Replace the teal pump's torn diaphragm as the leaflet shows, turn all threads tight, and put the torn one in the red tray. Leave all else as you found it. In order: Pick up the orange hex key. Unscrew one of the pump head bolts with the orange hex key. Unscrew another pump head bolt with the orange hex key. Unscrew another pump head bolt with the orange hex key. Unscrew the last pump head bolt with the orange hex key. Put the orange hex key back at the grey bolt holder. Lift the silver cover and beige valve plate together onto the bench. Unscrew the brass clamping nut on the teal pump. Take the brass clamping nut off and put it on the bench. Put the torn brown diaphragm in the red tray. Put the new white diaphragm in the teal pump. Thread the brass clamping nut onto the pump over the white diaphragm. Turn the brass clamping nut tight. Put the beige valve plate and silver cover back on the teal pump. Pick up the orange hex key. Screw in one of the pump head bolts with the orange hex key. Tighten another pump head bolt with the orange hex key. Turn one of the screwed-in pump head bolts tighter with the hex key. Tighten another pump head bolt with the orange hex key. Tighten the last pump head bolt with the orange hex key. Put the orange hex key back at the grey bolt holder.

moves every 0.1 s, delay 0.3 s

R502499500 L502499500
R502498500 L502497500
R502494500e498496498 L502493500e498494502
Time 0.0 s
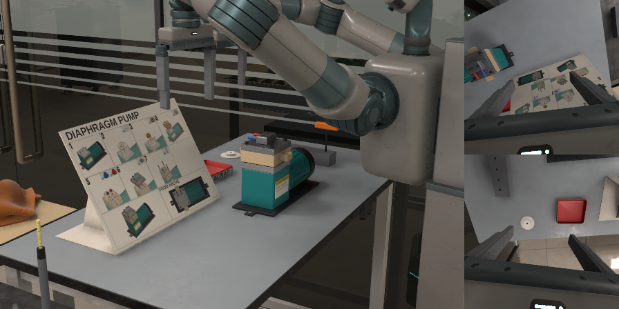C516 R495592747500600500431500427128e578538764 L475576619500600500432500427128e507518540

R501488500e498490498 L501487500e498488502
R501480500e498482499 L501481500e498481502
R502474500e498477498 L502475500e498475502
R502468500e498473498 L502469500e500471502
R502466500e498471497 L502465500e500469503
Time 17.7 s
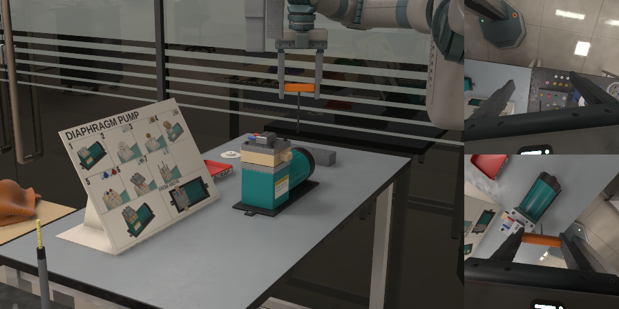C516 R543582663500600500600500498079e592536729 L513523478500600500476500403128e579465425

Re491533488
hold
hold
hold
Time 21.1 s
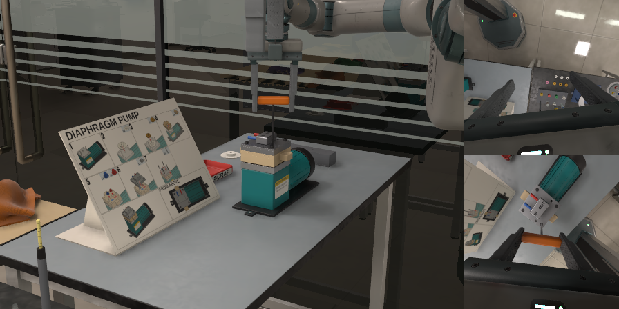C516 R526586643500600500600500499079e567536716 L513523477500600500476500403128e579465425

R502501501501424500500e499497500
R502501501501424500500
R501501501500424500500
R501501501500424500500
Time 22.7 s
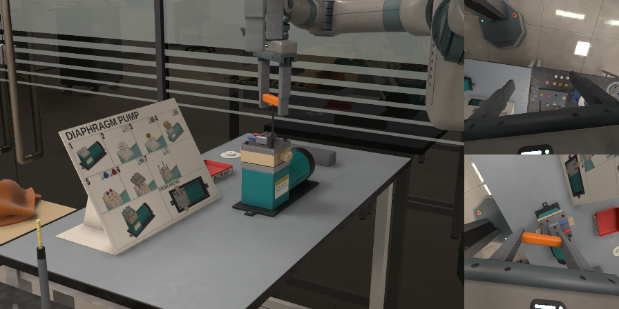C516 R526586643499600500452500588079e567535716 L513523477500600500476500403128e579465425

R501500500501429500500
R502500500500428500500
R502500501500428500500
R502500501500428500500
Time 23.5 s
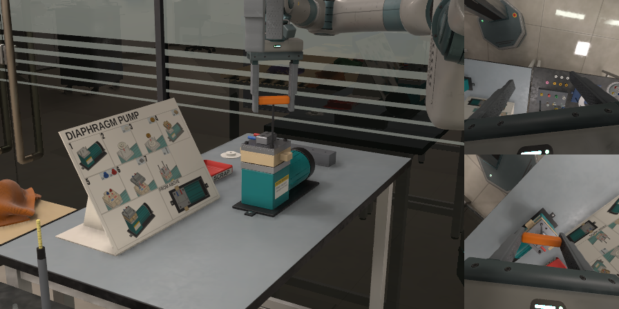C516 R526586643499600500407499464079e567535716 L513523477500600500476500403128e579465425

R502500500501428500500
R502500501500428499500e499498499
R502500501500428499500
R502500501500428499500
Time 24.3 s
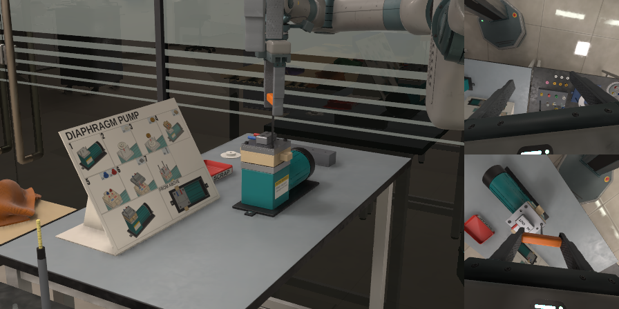C516 R526586643499600500537500407079e567534716 L513523477500600500476500403128e579465425

R502494501500511499500e498495499
R501494501500541499500e497494498
R501497501500562500500e499496500
R501498500500571500500
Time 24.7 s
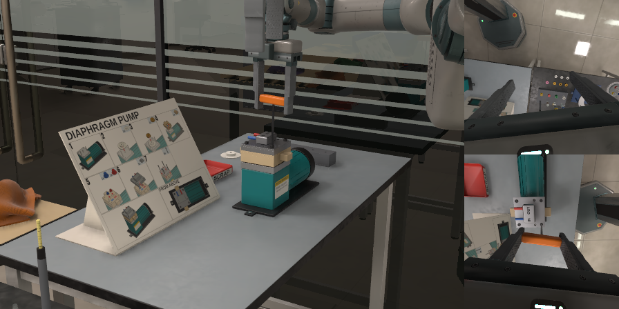C516 R526585643499600500578501437079e567533716 L513523477500600500476500403128e579465425

R501499500500573500500
R501499500499574500500
R501499500499574500500
R501499500499575500500
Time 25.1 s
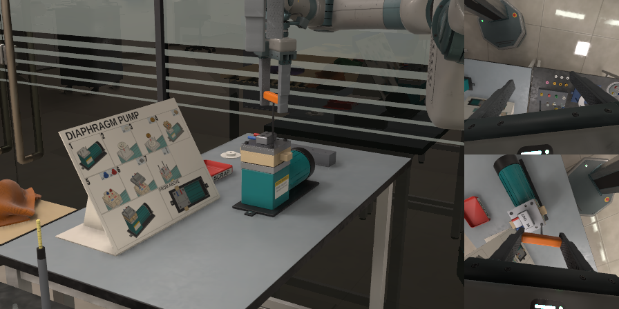C516 R526584643500600501525501403079e566532716 L513523477500600500476500403128e579465425

R502499501500575500500e499499499
R502500501500575500500
R501499501500574500500
R501499500500574500500
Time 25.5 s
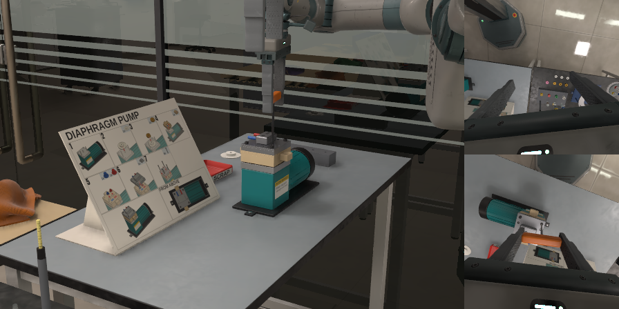C516 R526584643500600500446500416079e566533716 L513523477500600500476500403128e579465425

R501499500500574500500
R501500500500575500500e499499499
R501500501500575501500
R501499501500575501500
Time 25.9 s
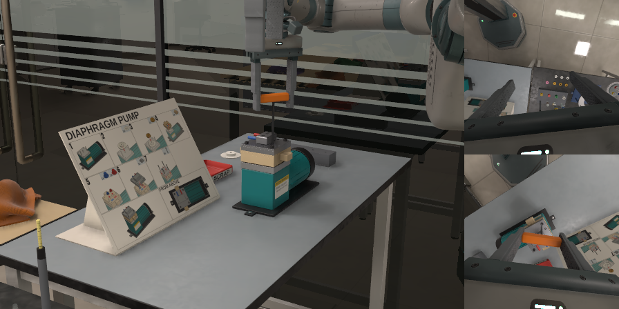C516 R526584643500600500402500482079e566533716 L513523477500600500476500403128e579465425

R502499501500574501500
R502499500499574500500
R502499500499574500500e500499500
R501499501500575500500
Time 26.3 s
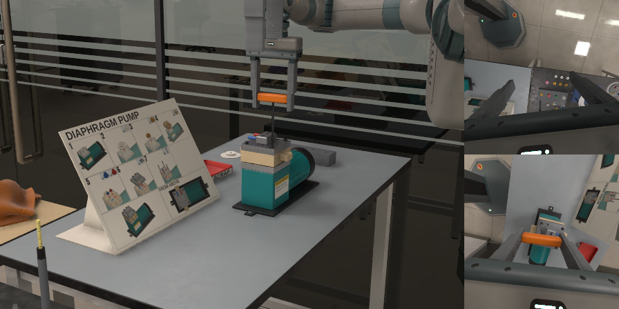C516 R526584643500600500420500560079e566533716 L513523477500600500476500403128e579465425

R501499501500575500500
R501499501500575500500
R502499500500575500500
R502499500500575500500e499500499
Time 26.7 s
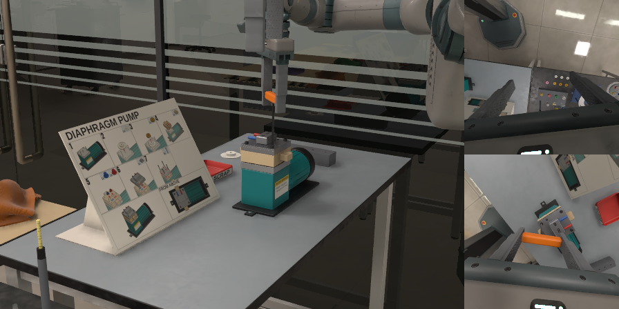C516 R526584643500600500489500599079e566533716 L513523477500600500476500403128e579465425

R502499500500574500500
R501500500500571500500
R501502500500552500500
R501503501
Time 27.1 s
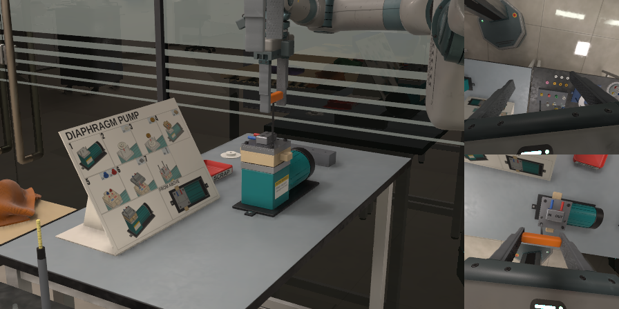C516 R526584643500600500566500575079e566533716 L513523477500600500476500403128e579465425

R501504501
R502504501
R502503501500501500500
hold
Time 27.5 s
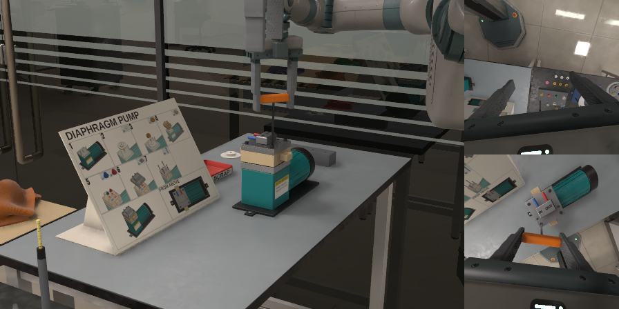C516 R526585643500600500595500530079e566534716 L513523477500600500476500403128e579465425

hold
R502500501500477500500
R501500501501454500500e498497499
R501500501501435500500
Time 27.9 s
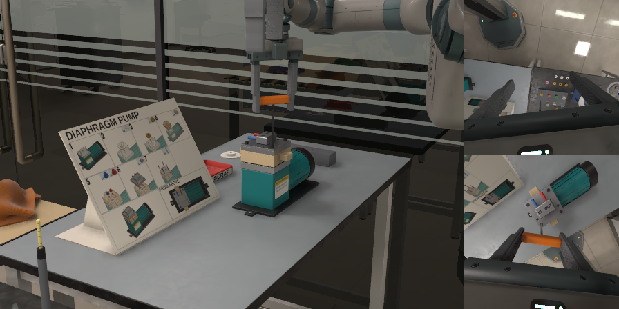C516 R526586643499600500596501529079e567534716 L513523477500600500476500403128e579465425

R501500501501429500500
R501500501501427500500
R501500501500426500500
R501500501500425500500e500500500
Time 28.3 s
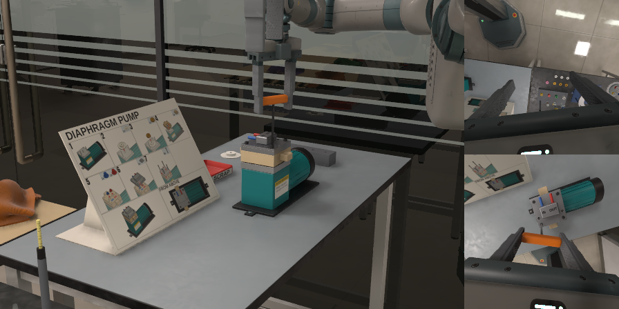C516 R526586643499600500572500569079e567533716 L513523477500600500476500403128e579465425

R501500501500425500500
R502500501500425500500
R502500501501425500500
R502500501501425500500e498498498
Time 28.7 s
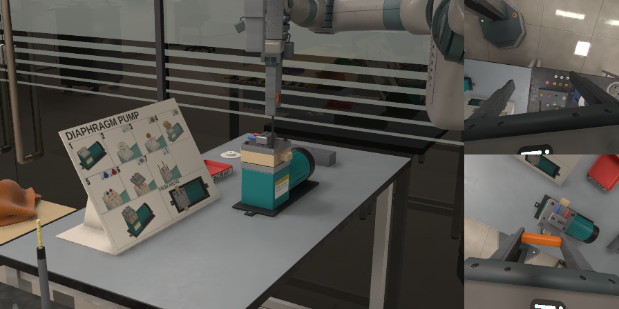C516 R526586643500600500499500600079e567533716 L513523477500600500476500403128e579465425

R501500501501425500500
R501500501501425499500
R501500501500426499500
R502500501500426499500
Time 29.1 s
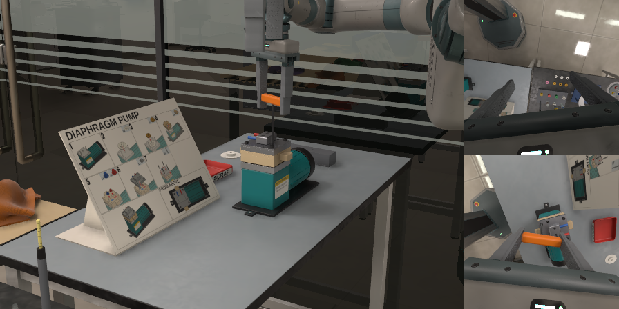C516 R526586643499600500426499567079e567533716 L513523477500600500476500403128e579465425

R502500501500426500500e499497499
R502500500500425500500
R502500500501425500500
R502500500501425500500
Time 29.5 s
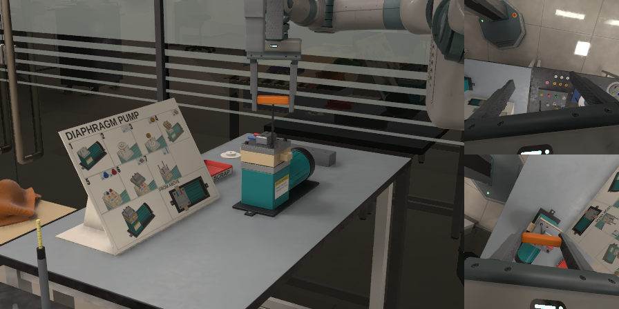C516 R526586643500600500400500492079e567533716 L513523477500600500476500403128e579465425

R502500501501426500500
R502500501500426499500
R502500501500426499500e499499499
R502500501501425499500
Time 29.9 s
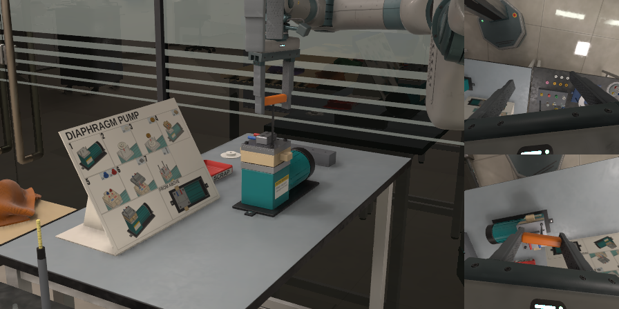C516 R526586643499600500438500421079e567533716 L513523477500600500476500403128e579465425

R502500501501425500500
R502500501501425500500
R502500501501429500500
R502497501500448499500
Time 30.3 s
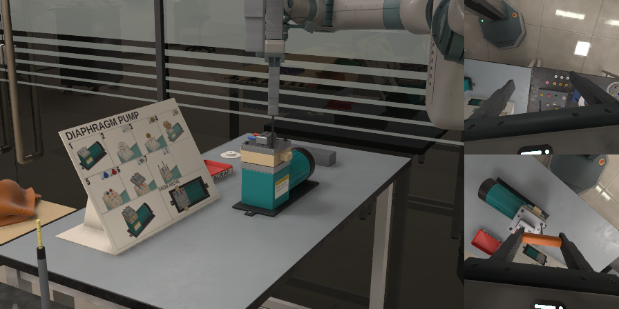C516 R526586643500600500515500401079e567532716 L513523477500600500476500403128e579465425

R502494501500474499500
R502494501500511499500e498495499
R502494501500542500500e499495500
R502497500500562500500e499496500
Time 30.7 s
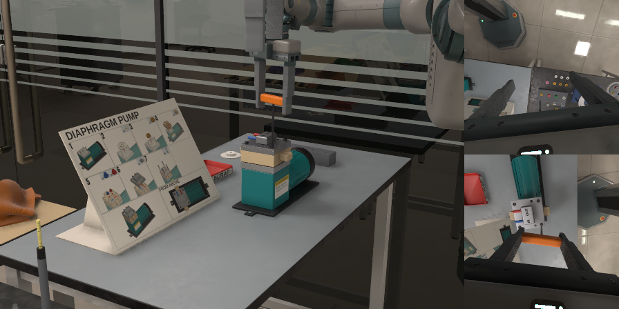C516 R526586643499600500576500435079e567533716 L513523477500600500476500403128e579465425

R501498500500571500500
R501499500500573500500
R500499500500574500500
R501499500500574500500
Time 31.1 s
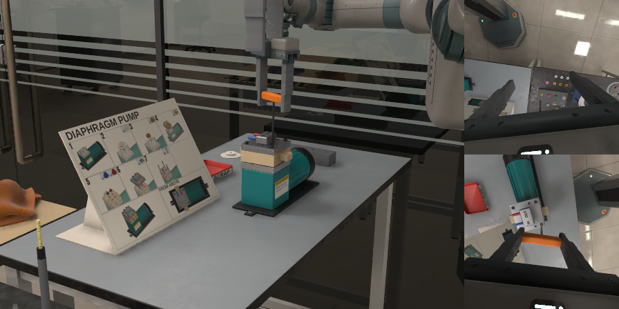C516 R526584643500600500543500410079e567531717 L513523477500600500476500403128e579465425

R501499501500575500500e499499499
R502499501499575500500
R501499501499575500500
R501499501499575500500
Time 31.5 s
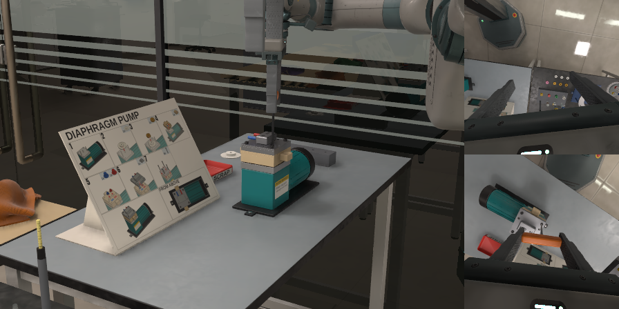C516 R526584643500600500464500407079e566531716 L513523477500600500476500403128e579465425

R501499500500574500500
R501499500500574500500e499499499
R501500500500574500500
R501499501500575500500
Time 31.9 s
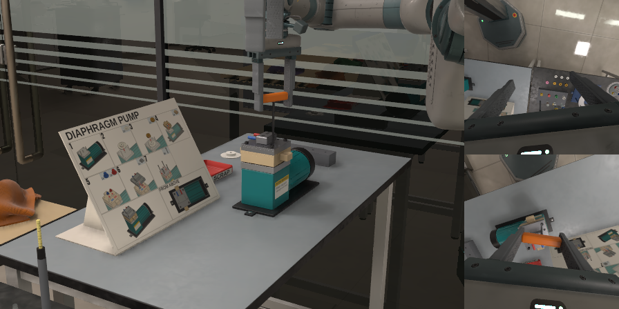C516 R526584643500600500407500463079e567531716 L513523477500600500476500403128e579465425

R502500501500575500500
R502499501500575500500e500499500
R502499501500575500500
R501499500500575500500
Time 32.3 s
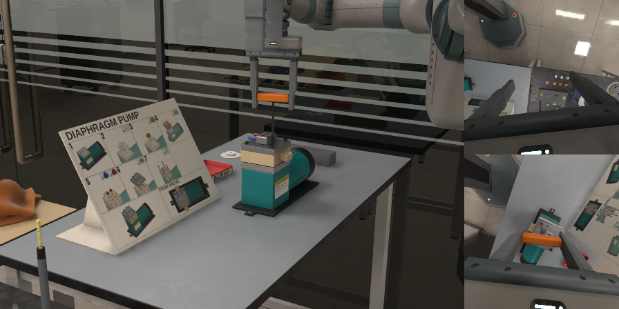C516 R526584643500600500410500543079e567531716 L513523477500600500476500403128e579465425

R501499500500574500500
R501499500500574500500e500498501
R501499501500574500500
R502499501500575500500
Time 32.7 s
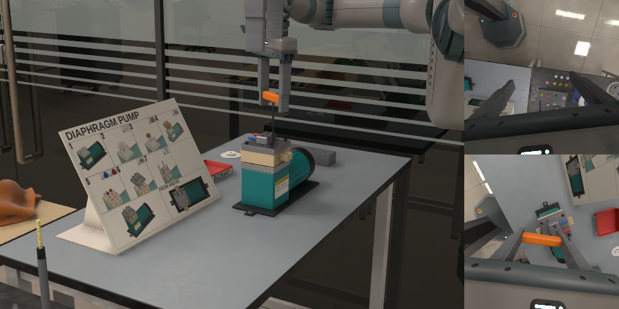C516 R526584643500600500470500595079e567531717 L513523477500600500476500403128e579465425

R502499500500575500500
R502499500500575500500
R501500500500571500500
R501501500500552500500
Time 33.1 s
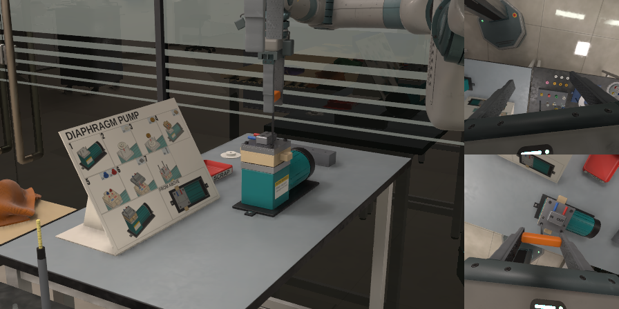C516 R526584643500600500549500587079e567531717 L513523477500600500476500403128e579465425

R501503500
R501504501
R502504501
R502503501500501500500
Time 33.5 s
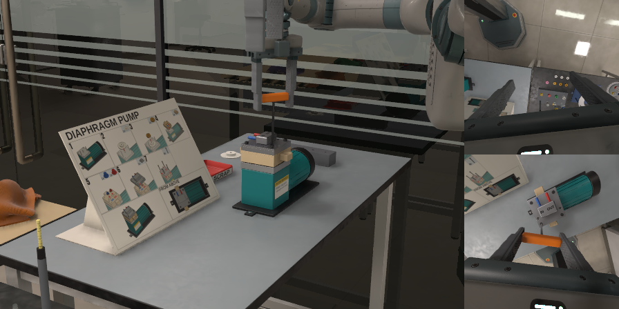C516 R526584643500600500594500534079e567532717 L513523477500600500476500403128e579465425

hold
hold
hold
R501500501501478499500e498498499
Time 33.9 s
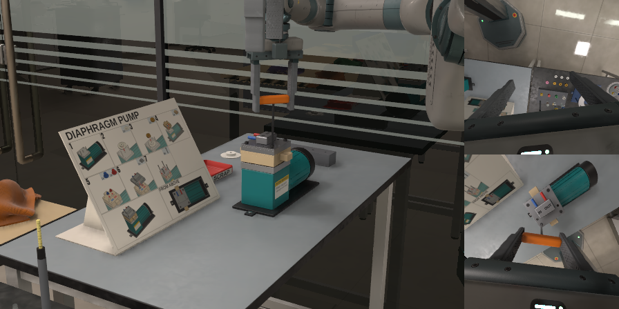C516 R526586643499600500596501528079e567532717 L513523477500600500476500403128e579465425

R501500501501455499500
R501500501501435500500
R502500501500428500500
R502500501500426500500e499499499
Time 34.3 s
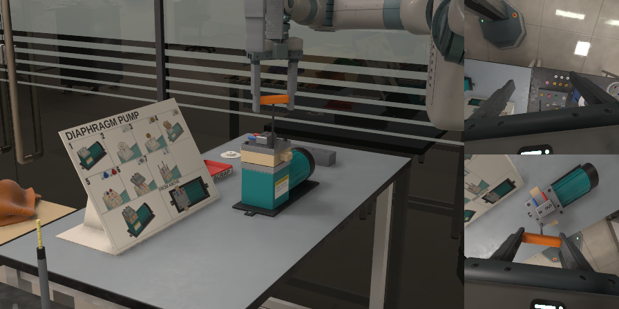C516 R526586643500600500589500545079e567532717 L513523477500600500476500403128e579465425

R502500501500426500500
R502500501501425500500
R501500501501425500500
R501500501501425500500e499498500
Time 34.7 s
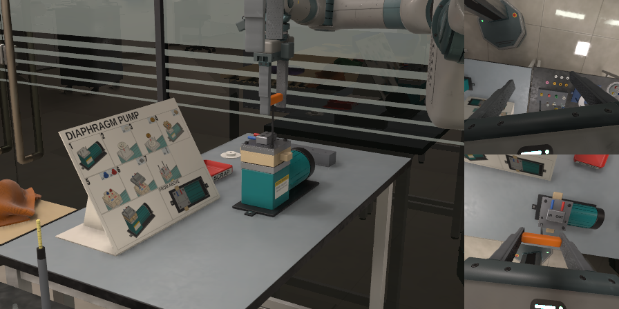C516 R526586643500600500530500595079e567532717 L513523477500600500476500403128e579465425

R501500501500426499500
R501500501500426499500
R502500501500425500500
R502500501500425500500
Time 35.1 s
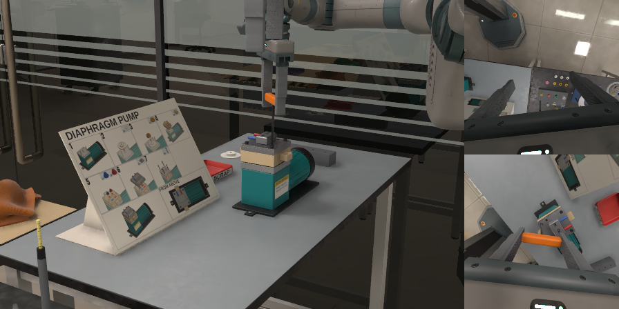C516 R526586643500600500451500587079e567531717 L513523477500600500476500403128e579465425

R502500500500425500500e499500499
R502500500501425500500
R502500500501425500500
R502500500501425499500
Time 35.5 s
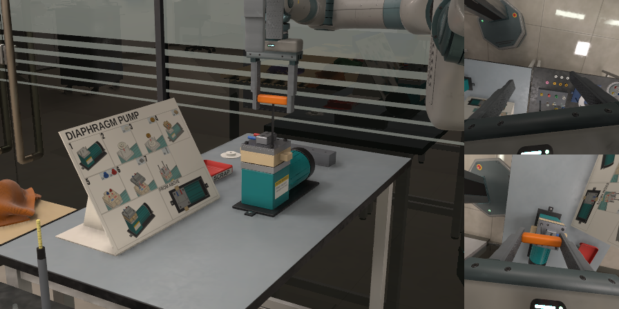C516 R526586643499600500403499523079e567531717 L513523477500600500476500403128e579465425

R502500501500426499500e499498499
R502500501500426499500
R502500501500426499500
R502500501500425499500
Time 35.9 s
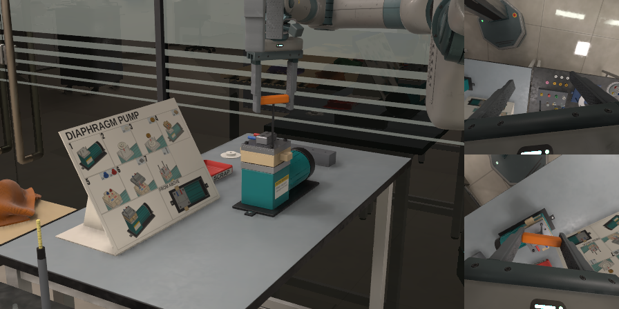C516 R526585643499600501417500444079e566531716 L513523477500600500476500403128e579465425

R502500501501425499500
R502500501501425499500
R502500501501425500500e500499501
R502500501500425500500
